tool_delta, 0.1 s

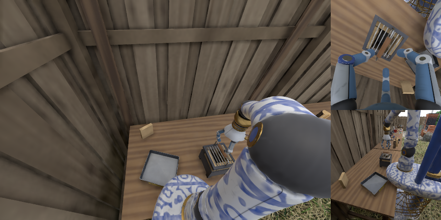R 325 534 312, 0 100 0, -99 0 -16, 58, tips 0 -37 147, 32 19 146, -32 19 146. Base. Camera 813, 0 67 74, 100 0 0

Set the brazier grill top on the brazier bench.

R500500513500500499501t500500500i500500500m500500500 B500500500
